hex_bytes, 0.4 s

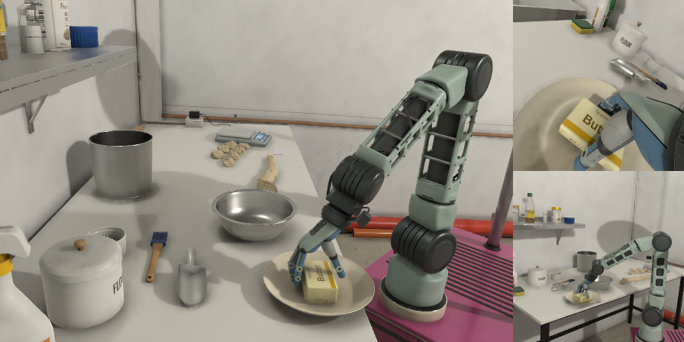R 153 495 742, 19 97 -17, -98 18 -7, 81, tips 13 -7 104, 18 86 105, 3 86 105, -10 86 102, -23 83 88. Camera 1392, 2 34 94, 100 -5 0

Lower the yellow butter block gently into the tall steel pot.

80080080080080080024A80084D7FF8007B38008017BD7FF8017BF80080A799828
